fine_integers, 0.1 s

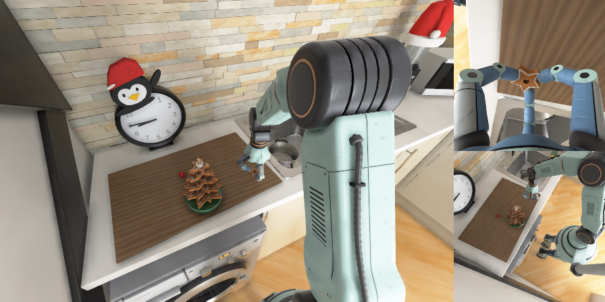R 422 -166 970, 0 0 -100, 96 -26 0, 31, tips 0 -26 133, 19 12 132, -19 11 132. Base. Camera 45 169 1539, 64 -36 -68, -49 -87 0
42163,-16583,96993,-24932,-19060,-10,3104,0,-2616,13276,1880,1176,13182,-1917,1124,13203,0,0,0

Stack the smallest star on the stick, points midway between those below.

42518,-13459,100593,-26284,-17002,40,1634,0,-2075,13099,1788,802,13080,-1802,671,13077,14,-14,-1
